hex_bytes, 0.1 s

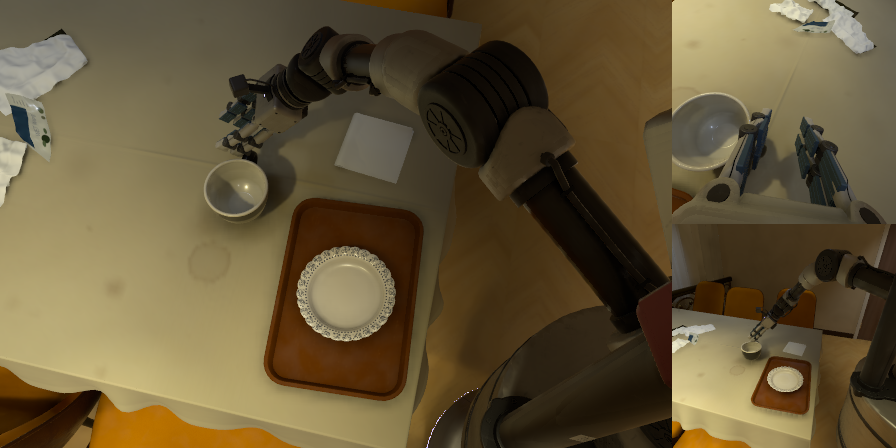R -190 969 583, -65 76 2, 3 0 100, 44. Camera 1813, -2 92 39, 100 2 0

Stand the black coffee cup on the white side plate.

7A77DF7AA8388357C6A22
